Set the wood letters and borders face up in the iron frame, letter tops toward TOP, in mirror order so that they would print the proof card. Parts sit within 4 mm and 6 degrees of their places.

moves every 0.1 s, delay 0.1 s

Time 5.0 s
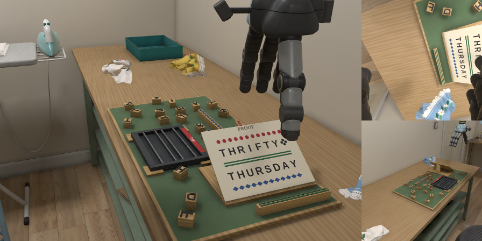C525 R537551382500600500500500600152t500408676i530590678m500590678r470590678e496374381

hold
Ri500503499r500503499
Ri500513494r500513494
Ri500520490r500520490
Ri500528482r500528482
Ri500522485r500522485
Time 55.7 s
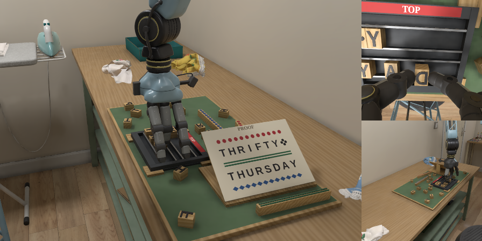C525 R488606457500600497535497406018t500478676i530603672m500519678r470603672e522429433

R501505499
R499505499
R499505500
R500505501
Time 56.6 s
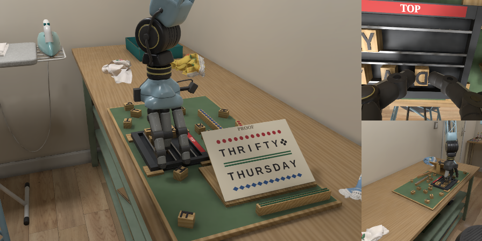C525 R488609457501600498535497406018t500478676i530603672m500519678r470603672e523433433

Rt500499500m500501500
hold
Rt500499500m500501500
Rt500499500m500501500
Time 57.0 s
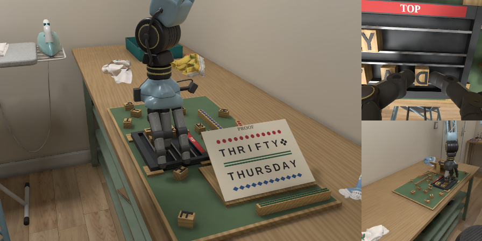C525 R488609457501600498535497406020t500477676i530603672m500521678r470603672e523433433

Rt500498500
hold
Rt500499500i500505497m500501500r500505497
Ri500513492r500513492
Ri500516489m500501500r500516489
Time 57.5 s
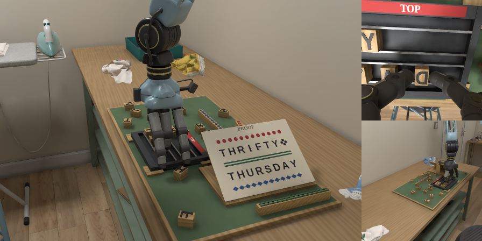C525 R488609457501600498535497406023t500475676i530605671m500522678r470605671e523433433

Ri500514490m500501500r500514490
Ri500509492r500510492
Rt500499500i500506495
R500493500t500497500m500503500
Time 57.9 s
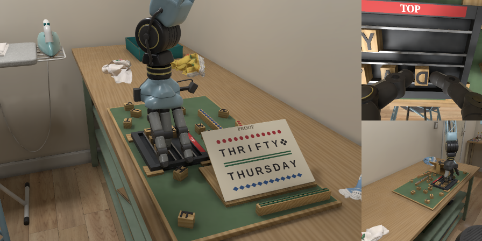C525 R488609457501600498535497406024t500475676i530621660m500523678r470622659e523433433

R500481500t500493500i500505496m500507500r500502498
R496476506500501500500t500490500i500503497m500510500
R488482516500504500500t500492500
R479490531500508500500
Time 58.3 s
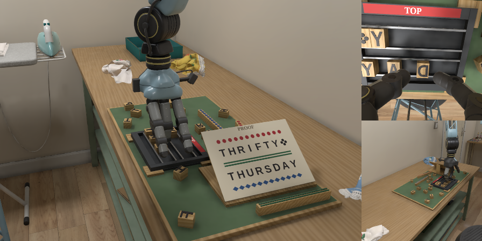C525 R487603458501600498534498406038t500468676i530623658m500530678r470624657e522427433

R470494546499511500500i500503497
R464496554499513500500
R462500557499514500500e491518539
R463504555499514500500
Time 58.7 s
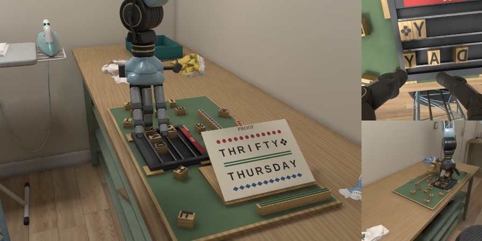C525 R475600477500600497519497402045t500465676i530622660m500533678r470625657e519428445

R465508552500514500500
R470509544500511500500
R479509531500508500500
R490506517500504500500
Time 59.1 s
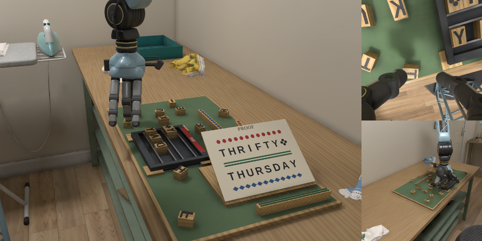C525 R462603496500600495501495400045t500465676i530622660m500533678r470625657e515438460

R496503506
hold
hold
hold
R500507500t500504500i500503497m500496500
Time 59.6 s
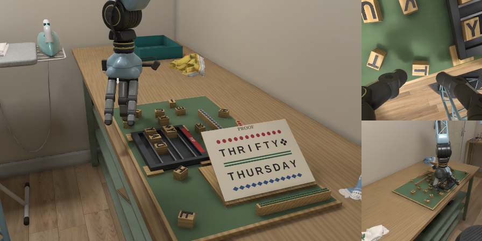C525 R460604499500600495499495400045t500465676i530622660m500533678r470625657e514441463

R499514501t500505500m500495500
R499517501t500505500m500495500
R499514500t500505500m500495500
R500508499t500505500m500495500
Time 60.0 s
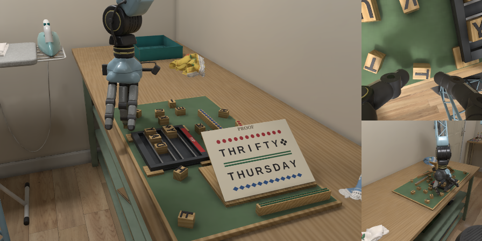C525 R460609500499600495499495400037t500469676i530621660m500529678r470625657e514445464

Rt500505500m500495500
Rt500505500m500495500
Rt500505500m500495500
Rt500502499i500503498m500497499r500499502
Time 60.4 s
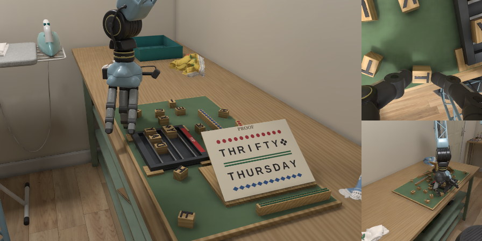C525 R460611500500600495499495400027t500474676i530621660m500524679r470625657e514447464

Ri500501499r500496504
Ri500499500r500493506
R500493500t500503499i500496503m500494498r500495504
R500480500t500504499i500492506m500493498r500496503
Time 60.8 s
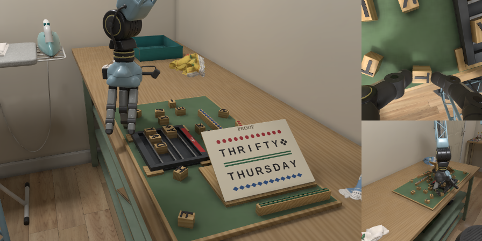C525 R460611500500600495499495400027t500474676i530621660m500524678r470619662e514447464

R504475497500495500500i500492506r500498501
R510480491500485500500i500492506r500499501
R519489485500473500500t500505499i500492505
R526491479500461500500i500492505r500502499
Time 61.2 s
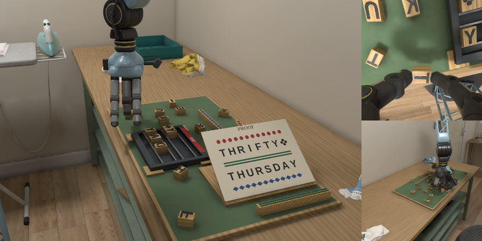C525 R463603497500600495512495401026t500474676i530612666m500523678r470611668e513438464

R531492474500455500500i500492505
R533493472500452500500
R533495473499452500500
R533496473499452500500
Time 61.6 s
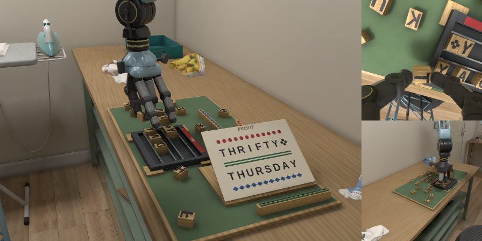C525 R473600489503600497562496421026t500474676i530605671m500523678r470613667e510425466

R532498473499453500500t500504499m500493498r500499501
R533500472499453500500
R533502473500454500500
R531504475500455500500
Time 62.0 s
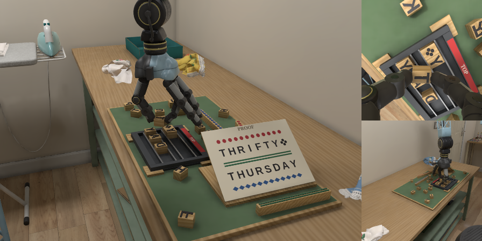C525 R488599476505600499599495485026t500474676i530603672m500523678r470612668e507418468

R525505478499462500500
R518505484499473500500
R510504491500485499500
R505502496
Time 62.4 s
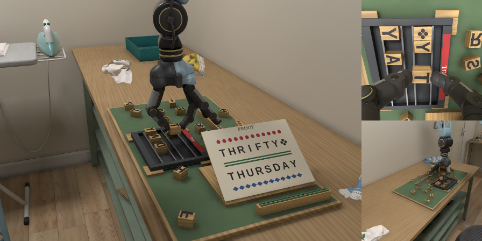C525 R497601469504600500595496530026t500474676i530603672m500523678r470611668e508417465

R501500499500499500500
hold
R499500501500500500500
hold
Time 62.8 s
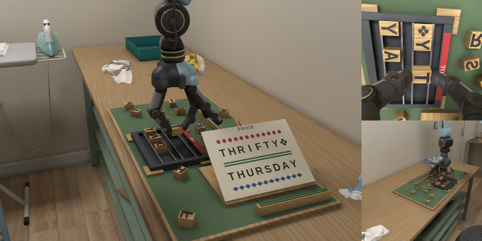C525 R498602468504600501594496535026t500474676i530603672m500523678r470611668e509418464

R500503499
R501506499501500500500
R501510499
R501512499
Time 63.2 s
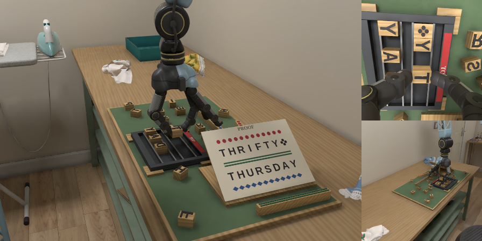C525 R498603468505600502594495535026t500474676i530603672m500523678r470611668e510419463

R500511500
R500508500
R500505500
R499504499
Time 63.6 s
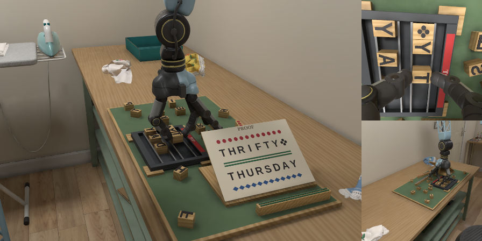C525 R498607468505600502594495535026t500474676i530603672m500523678r470611668e511424463

R499504500
R499504501
R500503501
hold
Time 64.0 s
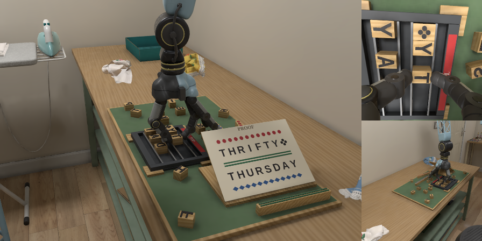C525 R498609468505600502594495535026t500474676i530603672m500523678r470611668e511426463

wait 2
Rt500502499m500497499
Rt500501500m500499500
Rt500499500m500501500
Rt500499500
Rt500498500m500501500
